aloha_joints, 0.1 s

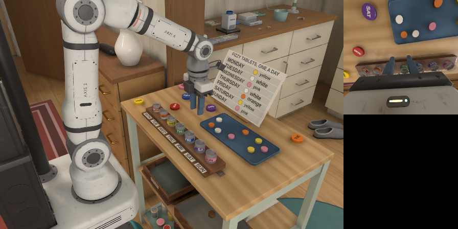R joints 5 2 119 0 59 -2, 448 -30 91, 0 0 -100, -5 -100 0, 34. Torso joints 319. Base. Camera -87 -713 627, 45 71 -54, 84 -54 -2
[0.081, 0.040, 2.075, 0.005, 1.028, -0.031, 0.31, 0.319, 0.000, 0.000, 0.000]

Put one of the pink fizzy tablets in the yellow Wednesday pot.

[0.176, 0.128, 2.011, -0.001, 0.999, -0.113, 0.31, 0.319, 0.000, 0.000, 0.000]
